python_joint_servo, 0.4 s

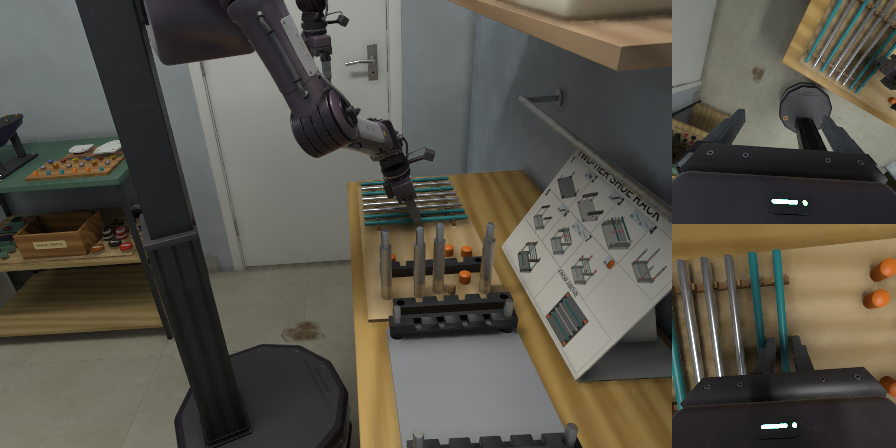R joints 18 18 -56 70 -11 -61 88, 472 -100 40, 31 -14 -94, -39 -92 0, 23. L joints 105 61 -118 125 -74 -2 152, 371 244 333, 0 0 -100, 0 -100 0, 110. Torso joints 945. Base. Camera -86 -1015 634, 30 81 -49, 92 -39 -8
right.servo_j([0.319, 0.308, -0.985, 1.224, -0.187, -1.070, 1.537])
right.gripper.move(0.023)
left.servo_j([1.838, 1.066, -2.062, 2.187, -1.287, -0.041, 2.654])
left.gripper.move(0.110)
torso.move(0.945)
base.move(0.000, 0.000, 0.000)

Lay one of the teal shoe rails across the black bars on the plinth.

right.servo_j([0.327, 0.288, -1.005, 1.166, -0.163, -1.032, 1.529])
